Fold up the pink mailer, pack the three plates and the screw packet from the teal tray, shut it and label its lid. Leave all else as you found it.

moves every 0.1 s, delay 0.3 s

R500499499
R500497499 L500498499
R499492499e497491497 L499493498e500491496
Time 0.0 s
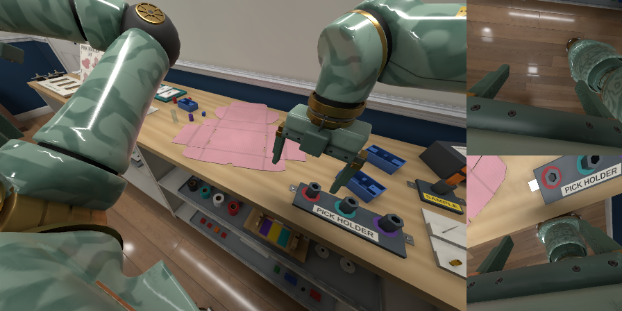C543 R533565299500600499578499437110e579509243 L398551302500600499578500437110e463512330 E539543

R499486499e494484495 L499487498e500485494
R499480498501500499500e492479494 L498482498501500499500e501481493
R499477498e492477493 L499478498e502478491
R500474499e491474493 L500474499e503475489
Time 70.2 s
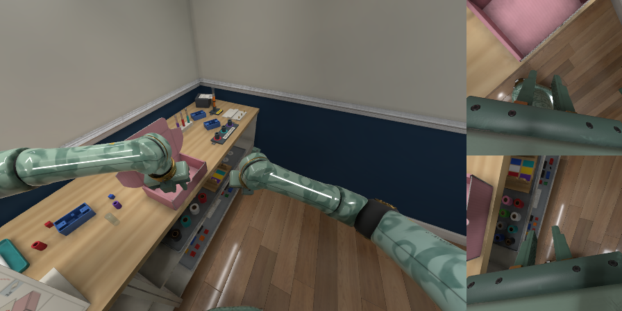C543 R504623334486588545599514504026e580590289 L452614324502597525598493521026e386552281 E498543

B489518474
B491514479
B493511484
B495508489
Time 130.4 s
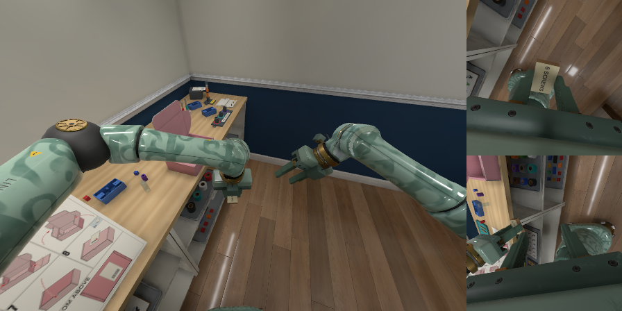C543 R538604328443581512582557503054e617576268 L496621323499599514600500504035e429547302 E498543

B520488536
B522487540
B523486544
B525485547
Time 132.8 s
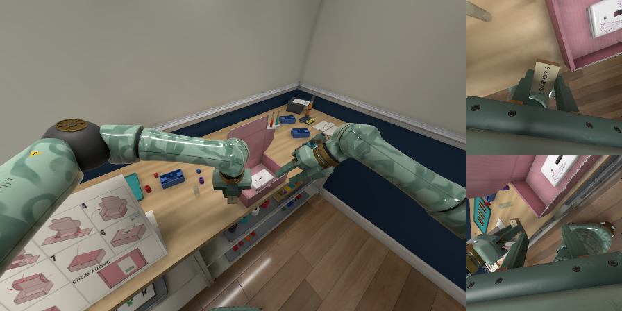C543 R538604328443581512582557503054e617576268 L496621323499599513600500504035e429547301 E498543

B507468525
B509462530
B510457534
B511451538
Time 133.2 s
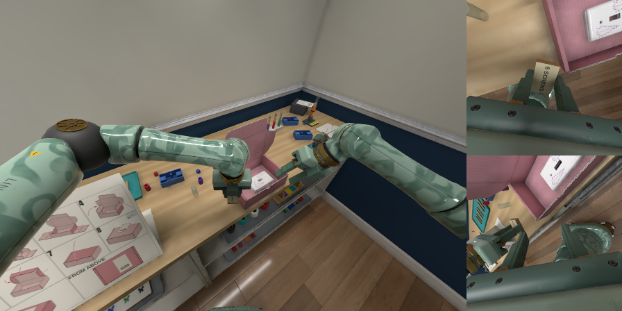C543 R538604328443581512582557503054e616576267 L496621323500599513600500504035e428547302 E498543

B512447541
B514443545
B515440547
B515438548
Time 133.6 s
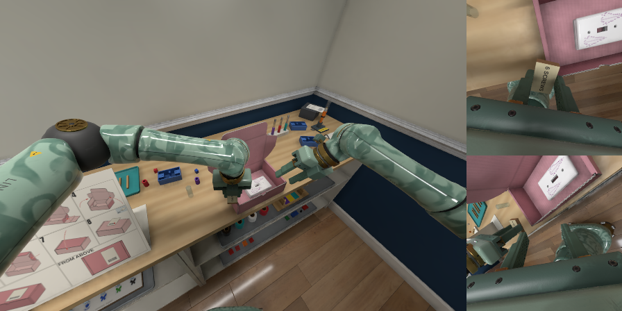C543 R538604328443581512582557503054e615576266 L496621323500599513600500504035e427547302 E498543

B515439548
B515439548
B514440547
B514442545
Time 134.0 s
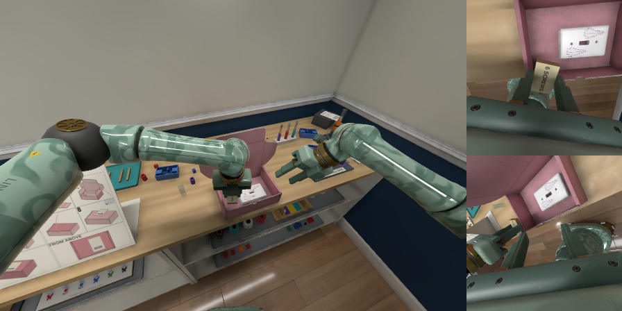C543 R538604328443581512582557503054e614576265 L496621323499599513600500504035e427547302 E498543

B513445543
B512449540
B511454536
B509459532
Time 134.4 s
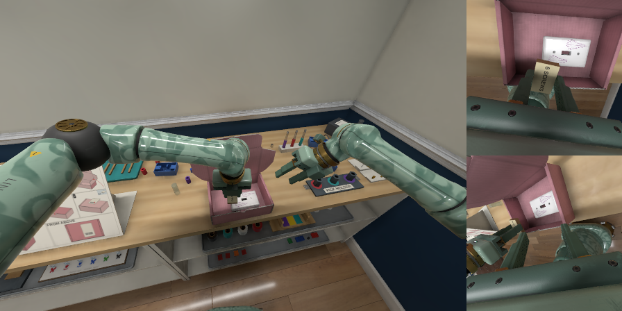C543 R538604328443581512582557503054e615576266 L496621323499599513600500504035e427547302 E498543

B507466527
B506473522
B505479516
B503486510
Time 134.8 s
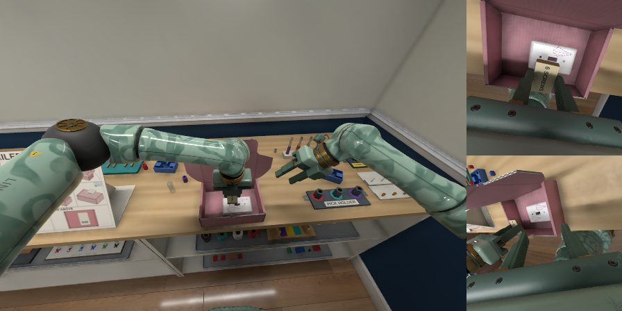C543 R538604328443581512582558503054e615576267 L496621323499599513600500504035e427547301 E498543

B501494504
hold
hold
hold
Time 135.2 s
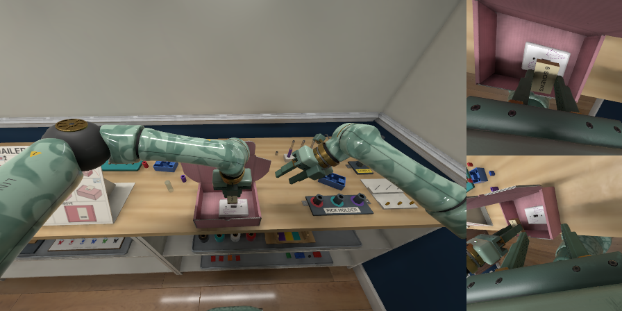C543 R538604328443581512582558503054e616576268 L496621323499599513600500504035e428547301 E498543

hold
hold
hold
L500515501496500500500
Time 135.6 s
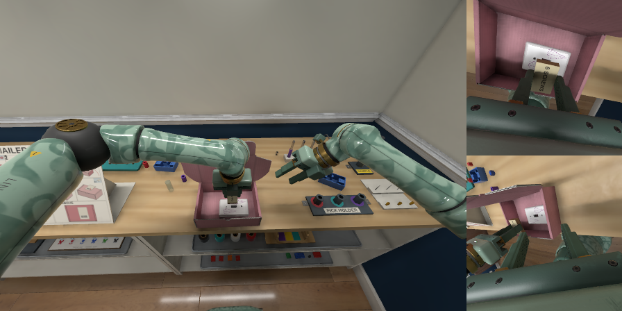C543 R538604328443581512582557503054e617576268 L496621323499599513600500504035e429547301 E498543

L500531503491500500500
L501536504489501499500
L500534504491501499500
L500526502494500500500
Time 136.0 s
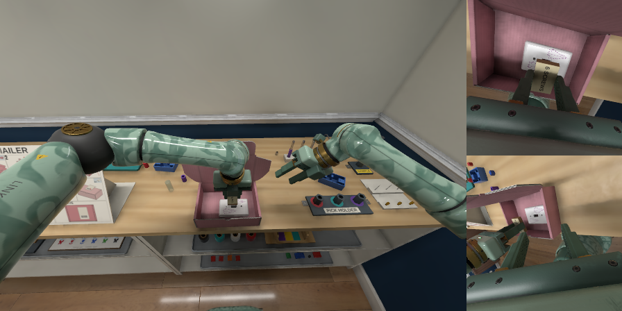C543 R538604328443581512582557503054e617576269 L496626324499600509600500504035e429549301 E498543

L500518501
L500513501
L500510500500500499500
L500506499
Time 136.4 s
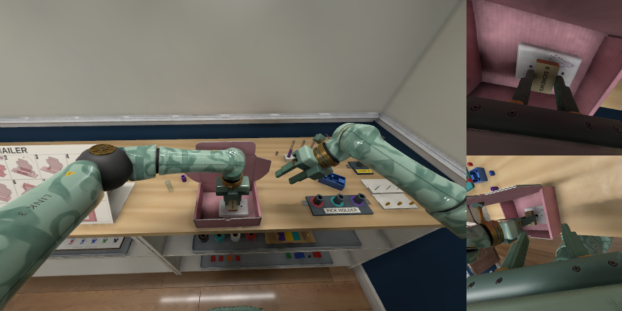C543 R538604328443581512582557503054e617576269 L497639325500600496600500504035e434560300 E498543

L500501500500500500513
hold
hold
hold
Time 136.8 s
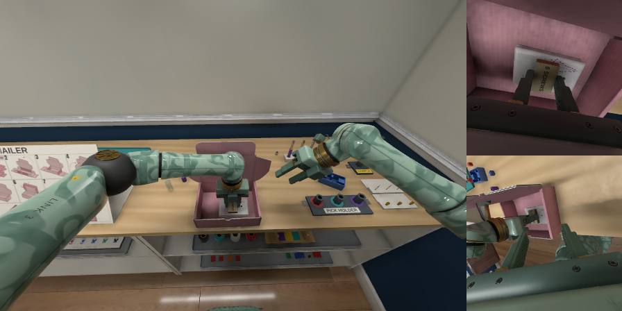C543 R538604328443581512582557503054e617576269 L497643325501600496600500504035e435564299 E498543

L499499499
hold
hold
hold
hold
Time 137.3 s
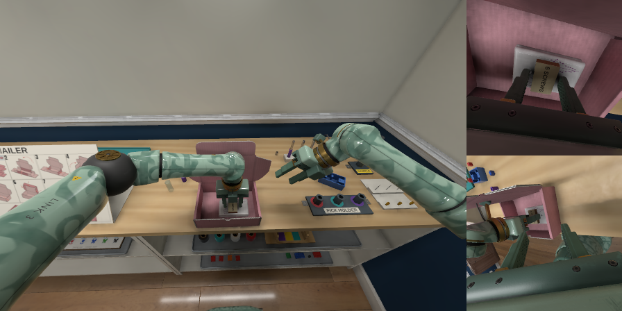C543 R538604328443581512582557503054e617576269 L496643325500600496600500504048e435564299 E498543

hold
L501499500
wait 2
L500500499
hold
R498500501 L500495499
R490501506 L500471500
R481502512 L497450500501500499503
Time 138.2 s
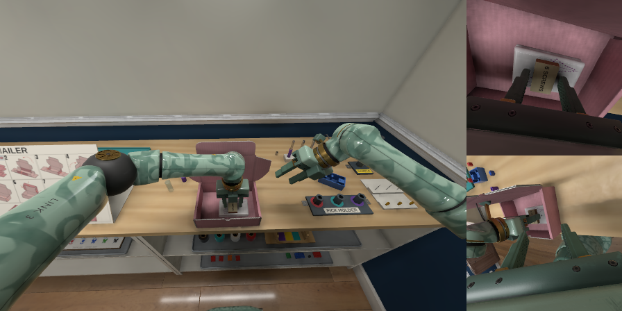C543 R538604328443581512582557503054e617576269 L497643325500600496600500504048e435564299 E498543

R477502514 L485459498504499496500
R478502514500501500500 L472477497507498491500
R486501508 L464478497509498486500
L462470499511498483500
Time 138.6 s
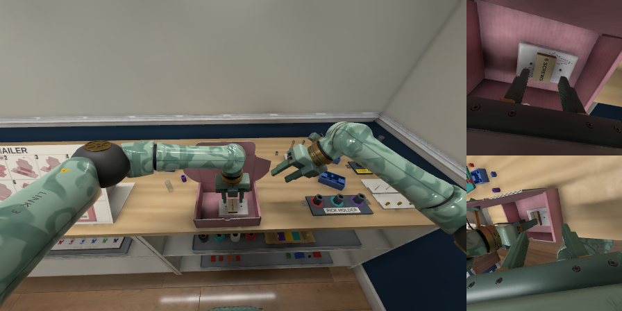C543 R534605331443581512582557503054e613577272 L496632325501600497600499504051e432556300 E498543

R500499499 L460463503510499481500
L457461507508500481504
L454470511506500482500
L454481513502500483500
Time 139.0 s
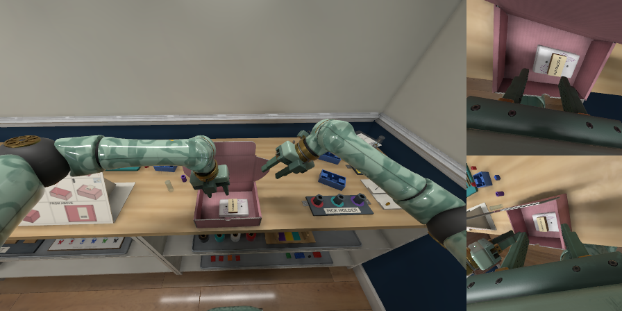C543 R528605335443581512582557502054e608579277 L482620324520597511598480505051e405552294 E498543

L460489513499501485500
L469493512497501487500
L483496508497501492500
hold
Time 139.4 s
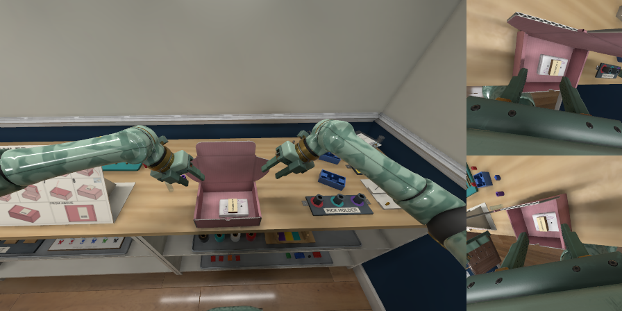C543 R528605335443581512582558502054e608579277 L463607328545587519588453502055e380552276 E498543

hold
hold
hold
hold
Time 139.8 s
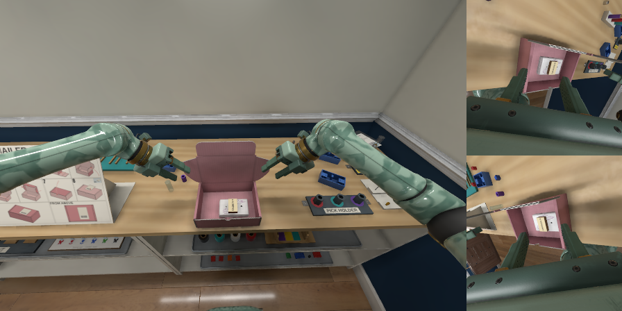C543 R528605335443581512582557502054e608579277 L454605332557581516582442503055e375554269 E498543

R501495505510492500500 L501496504509510499500
R503490511520483500500 L502491508518520498497
R503488513524480500500 L502488510521524497500
R502489513524480500500 L502488510522524497500
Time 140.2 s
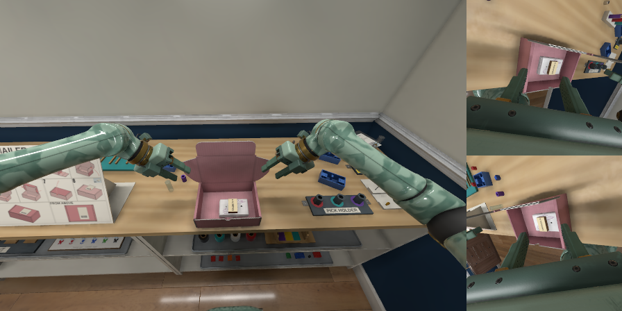C543 R528605335442581513582557505054e608579277 L455605332557581516582442500055e375554270 E498543

R502489512523480500500 L502489510521523498500
R502488512523480500500 L502488509521524498500
R503487512524481500500e495509497 L502488509521524497500
R503488512524481500500e494510497 L501489509522524497497
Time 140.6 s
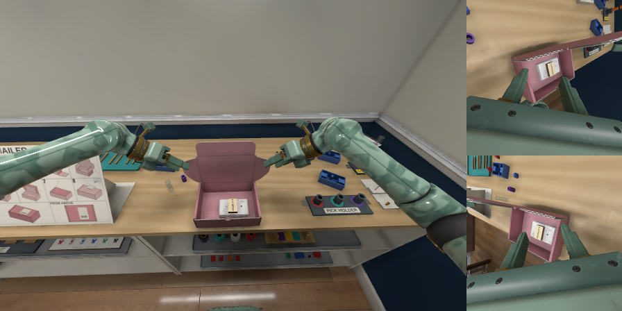C543 R529600341437574523574548548054e608581275 L455600336566573518571447454052e376557269 E498543

R502488511524480500500e494508499 L502489508522524498500
R501489512523481500500e492507502 L502489508521524498500
R500492518519483500500 L502490508521524498500
R499498525515486500500 L503492507520522497497
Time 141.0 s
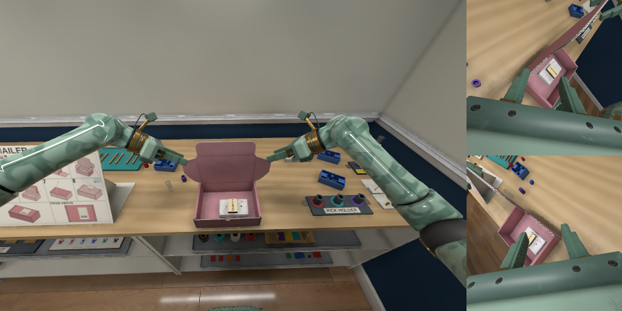C543 R530596346430566528557528577054e607585274 L456596340574565515549462421049e378562270 E498543

R496509531509489500500 L508498506516518498500
R494523533503491499500 L515505505512512499495
R494537524500490500500 L523515503506506499500e513508509
R496545512500490500500 L528523501502502500495
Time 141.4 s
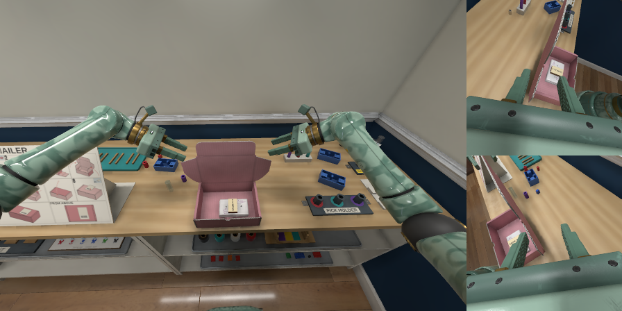C543 R530593356422557526533501595054e601587277 L457592344581559506512492401046e383565275 E498543

R498532503500493499500 L530526500
L528523500500499500482
L518514500
L506505499500500500482
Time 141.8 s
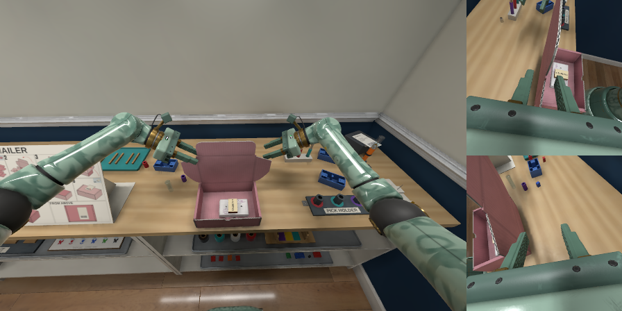C543 R528609364419556514518501598054e588587285 L468599345582558503503501400036e389569279 E498543

R500500500
hold
hold
hold
